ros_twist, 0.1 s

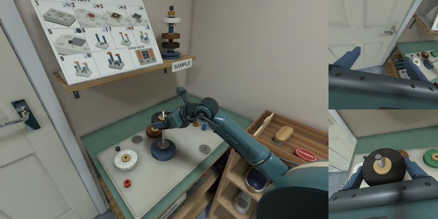R 546 -254 195, 75 34 -56, 42 -91 0, 96. L 354 430 428, 86 -16 -48, -16 -99 5, 110. Base. Head -27 32. Camera 109 -40 551, 76 -38 -53, -45 -89 0

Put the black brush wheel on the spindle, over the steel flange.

right_twist: {linear: {x: 0.004, y: -0.001, z: -0.197}, angular: {x: 0.00, y: 0.00, z: 0.00}}
right_gripper: {position: 0.086}
left_twist: {linear: {x: 0.000, y: 0.000, z: 0.000}, angular: {x: 0.00, y: 0.00, z: 0.00}}
left_gripper: {position: 0.110}
cmd_vel: {linear: {x: 0.000, y: 0.000}, angular: {z: 0.00}}
head: {pan: 0.00, tilt: 0.00}
